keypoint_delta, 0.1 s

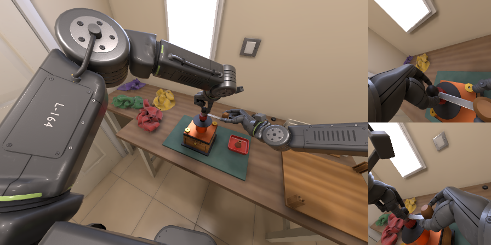R 168 347 387, -85 36 38, 41 0 91, 18, tips 13 18 104, 13 61 105, 5 36 62, -8 34 56, -18 33 50. L 89 340 425, 0 100 0, 36 0 -93, 17, tips 13 -18 104, 13 -59 105, 5 -37 62, -8 -34 55, -18 -33 50. Base. Camera 576, 0 70 71, 100 0 0

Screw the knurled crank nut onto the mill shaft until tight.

R499500500503500504499500496t500500500i500500500m501500500r499500500l500500500 L501500500498499505499499495t500496500i500502500m500500500l500500500 B500500500
